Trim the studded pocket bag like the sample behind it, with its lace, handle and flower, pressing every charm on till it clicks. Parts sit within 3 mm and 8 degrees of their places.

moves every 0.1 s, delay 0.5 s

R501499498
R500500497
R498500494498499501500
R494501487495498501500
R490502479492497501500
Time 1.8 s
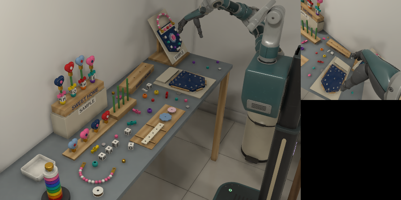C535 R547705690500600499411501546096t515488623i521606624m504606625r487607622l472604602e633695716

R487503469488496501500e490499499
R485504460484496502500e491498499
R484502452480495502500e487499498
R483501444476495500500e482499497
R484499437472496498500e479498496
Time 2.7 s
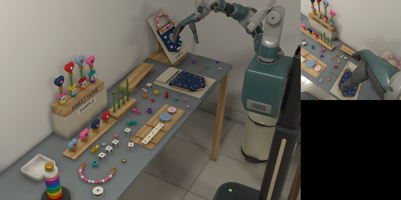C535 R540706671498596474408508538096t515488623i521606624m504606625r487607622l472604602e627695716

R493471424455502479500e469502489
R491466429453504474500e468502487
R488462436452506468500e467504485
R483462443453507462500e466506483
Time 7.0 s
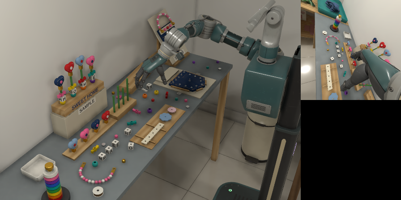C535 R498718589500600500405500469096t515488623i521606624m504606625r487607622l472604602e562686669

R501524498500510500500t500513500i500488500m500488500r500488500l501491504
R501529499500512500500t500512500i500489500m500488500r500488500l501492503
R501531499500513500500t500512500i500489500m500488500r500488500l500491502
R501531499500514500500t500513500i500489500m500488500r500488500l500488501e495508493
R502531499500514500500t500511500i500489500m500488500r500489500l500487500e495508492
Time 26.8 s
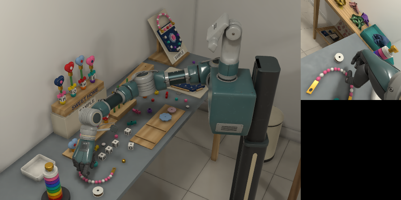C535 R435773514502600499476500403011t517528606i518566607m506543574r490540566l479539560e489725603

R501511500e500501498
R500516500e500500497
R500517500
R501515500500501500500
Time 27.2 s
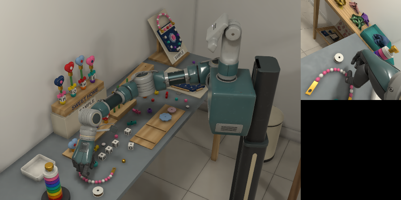C535 R435773513502600499476500403011t517528606i518566607m506543574r490540566l479539560e489725602

R501510500
R501505500
hold
hold
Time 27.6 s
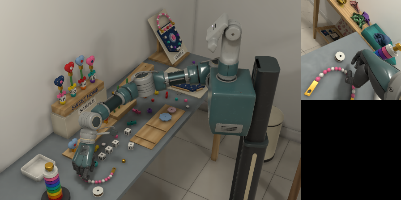C535 R435777513502600499476500403011t517528606i518566607m506543574r490540566l479539560e489725602

hold
R503505502501500501500
R505510503
R504514503
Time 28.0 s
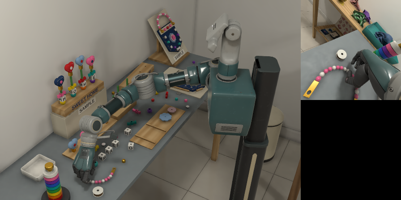C535 R435782514502600499475499403011t517528606i518566607m506543574r490540566l479539560e490727602

R502513501500500501500
R501511500
R501507499
hold
hold
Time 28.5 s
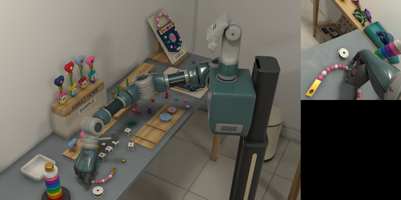C535 R436785514501600500475500403011t517528606i518566607m506543574r490540566l479539560e490728603

Rt500503500i500498500
Rt500505500i500496500
Ri500496500
Ri500495500
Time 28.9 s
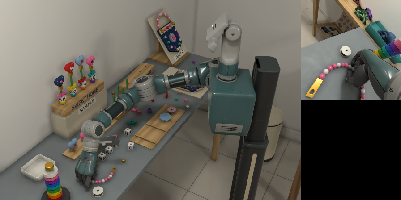C535 R436789515501600500475500403011t517528606i518566607m506543574r490540566l479539560e491731602

R501500500i500495500
Rt500501500i500495500
Rt500502500i500495500
Rt500503500i501495500
Rt500503500i500499500
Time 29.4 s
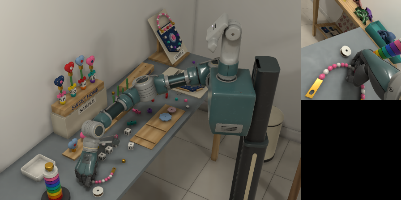C535 R436789514501600500475500403005t517532606i518562608m506543574r490540566l479539560e491731602

Rt500501499i500498499r500500499l500500499
Rt501503498i501495497m500500497r500500497l500500497
Rt501505496i502493495l501500497
Rm500500497r500500497
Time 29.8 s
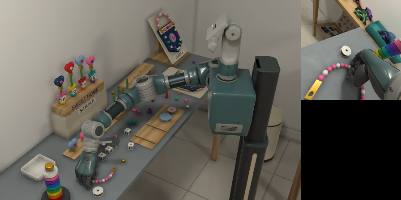C535 R436789514501600500475500403001t517534606i518557608m506543574r490540566l479539560e491731602

Rt500508497i501492496m500500497r500500497l501501497
Rm500500497r500500497
Rt501507497m500500497r500500497l500500498
Rt501506497i501494497m500500497r500500497l500500498
Rt501503498i501496498m500500497l500500498
R501498500m500500497r500501498l500501498
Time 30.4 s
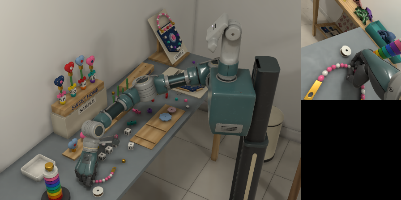C535 R436789515501600500475500403000t518534606i519556608m506543571r490540563l479539557e491731602

R501493500m500501498
R502486501r499502499
R504479506500501500500e496486510
R506474513500503500500
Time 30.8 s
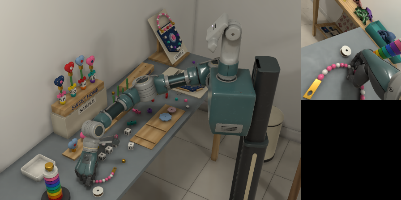C535 R436789515501600500475500403000t517535606i519556608m506543567r490540560l479540554e491731602

R510475526500507500500
R515480537500510500500
R519487546500512500500t501504498m500500501
R521493550500513500500t501505498m500501500e513490557
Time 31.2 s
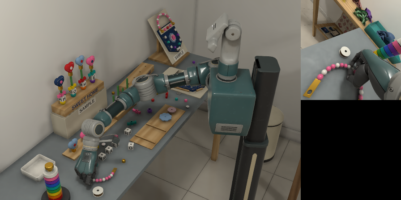C535 R436787515501600500475500403000t517534606i519555608m506544564r490541558l479541552e490730603

R521497551500513499500t501506497i501495497m500500499r500501499l500501499e517490555
R521499551500513499500t501507497i501494497
R521500551501513499500i501493496m500500499r500501499
R521501551501513499500t501508496
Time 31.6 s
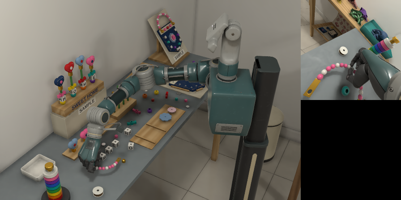C535 R440777525500600500466500406000t517534606i519555608m506544564r490542557l479541552e490723618

R520500550500513500500
R520499550500513500500m500500499r500500499e533495542
R520499550501513499500
R520499550501513499500
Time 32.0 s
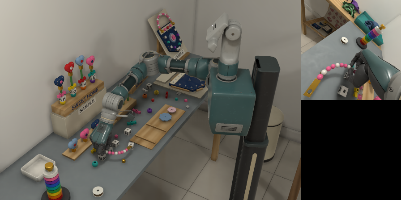C535 R448775546500600499449499414000t517535606i519555608m506545564r490543557l478542551e498719641

R521501551501513500500t501507497i501494497
R521500551500514500500t501506497i501495497
R520500550500514500500t501504498i500497499
R520500550500513499500m500500501r500500501
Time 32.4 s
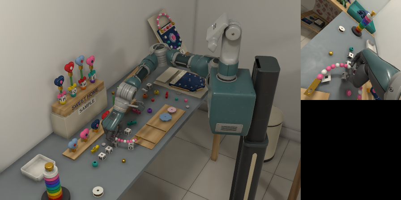C535 R457775568500600499433499426000t517535606i519555608m506545563r490543556l478542551e512718660

R520500550501513499500m500500502l501499501e549490522
R520499551501513500500
R520499550501513500500
R520500550500513500500
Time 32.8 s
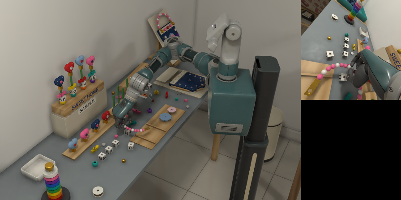C535 R466775590500600499420500440000t517535607i519555608m506545562r490543556l478542551e530717675

R519500550500513500500
R520500551500514499500
R520500551500514499500
R520499551501513500500
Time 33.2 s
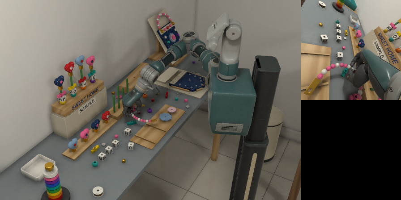C535 R473775609500600499411500455000t517535607i519555608m506545564r490543557l479541552e552714684

R520499550501513500500
R520500550500513500500e540495494
R519500551500514500500
R519499551500514500500
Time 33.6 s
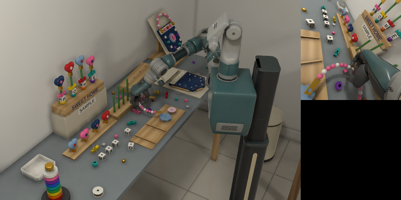C535 R483776634500600499403500476000t517535607i519555608m506545564r490543557l479541552e574711687

R520499551501513499500
R519500547501512500500
R512500529501508500500
R504499510
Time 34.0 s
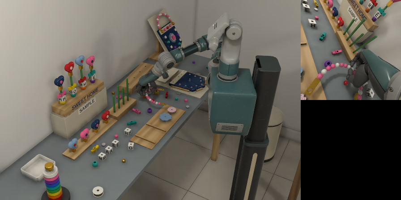C535 R492776656500600499400500495000t517535607i519555608m506545564r490543557l479541552e592707685

Ri501497498m500500501r500500501l500500501
hold
R500500498500500500500
hold
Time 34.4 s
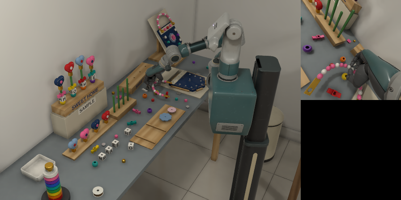C535 R500776677500600499401500514000t517535607i519555608m506545564r490543557l479541552e604705681

R505500510500503500500
R512499530500508500500e512500495
R518499546500512500500e514500494
R520500552500513500500e512499495
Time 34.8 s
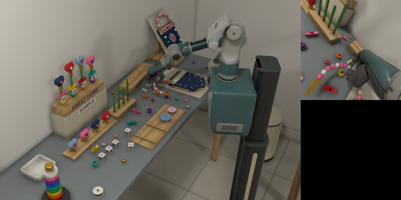C535 R501776680500600500401500517000t517535607i519555608m506545565r490543558l479541552e606704680

R520500551500513500500e509499496
R519500548500513500500t501504498
R517499543500512500500
R515499538501510500500
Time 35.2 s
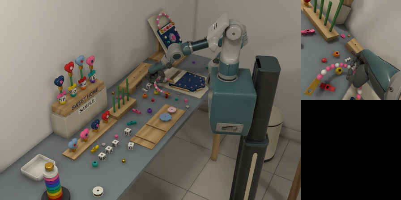C535 R503776686500600500402500522001t518535607i519555608m506545565r490543558l478541553e607704679

R512500532501509500500
R510501526500507500500
R506503517500505499500
R503507507
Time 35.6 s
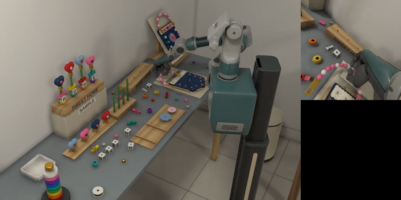C535 R512776707500600499408501540001t518534607i519555608m506545565r490543558l478541553e612704677

R501507500
R500504498
hold
hold
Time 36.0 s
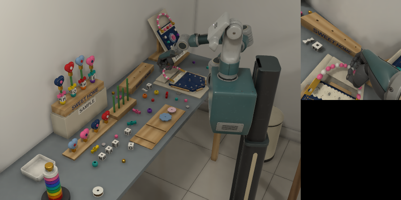C535 R518776722500600499414500552001t518534607i519555608m506545565r490543558l478541553e612703677

R500499499
R500501500
R499505501499499498500
R498509501498498497500
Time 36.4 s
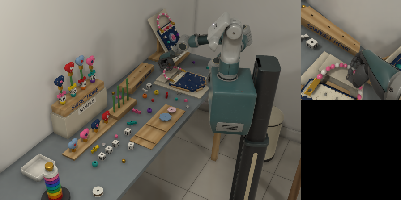C535 R519779724501600499416501554001t518535606i519556608m506545565r490543558l478541553e611703678

R498510501498498497500
R499508501
R500507499
R500505498
R500503498
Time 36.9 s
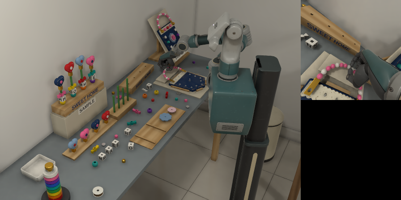C535 R519780724502600498415502553000t518535606i519556608m506545565r490543558l478541553e610703678

R500502499
hold
hold
Rt501503499
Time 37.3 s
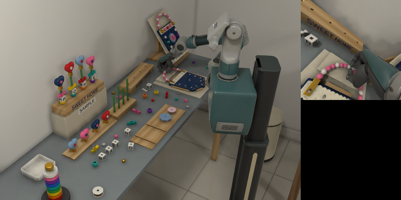C535 R518783725504600496414506552000t518535606i519556608m506545565r490543558l478541553e607704680

Rt500501500i500499500
Rt500499500i500501500
R500499499t500498500i500502500
Rt500498500i500502500
Rt500497500i500503500
Rt500495501i499507500m500499503r500500502l500500502
Rt500497500m500499505r500500503l501498503
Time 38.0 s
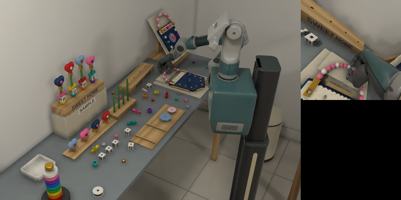C535 R518785725504600496414506552001t518535606i519556608m506545565r490543558l478541553e607704680

Rm500500506r500498505l501498503
Rm500500505r500498504l501498503
Rm500500504r500498503l500500502
Rr500500502l500500502
Rr500500502
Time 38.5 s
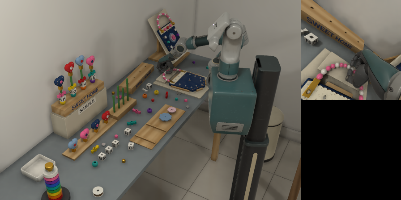C535 R518785725504600496414506552005t518532606i519559608m506545565r490543558l478541553e607704680

Ri500499499l500500502
R500497498
R500490498e503504499
R499483494500499500500t499499500i499501500
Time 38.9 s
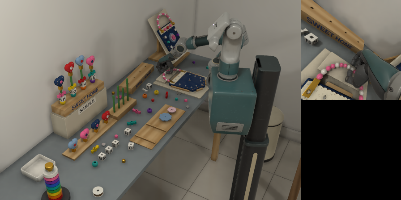C535 R518785725504600496414505552010t518530606i518565608m506544573r490540564l479539558e607704680

R495481479500495500500
R491483463500492500500
R488489451500490500500i500501500
R486494445499488500500
R485498443499488500500e498502501
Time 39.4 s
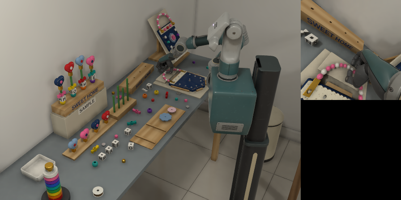C535 R518783725504600496415506552009t518530606i518564608m506544574r490540566l479539560e608704680

R485499443499488500500e497504502
R485499443499488501500
R485499443499487501500
R485500443500487501500
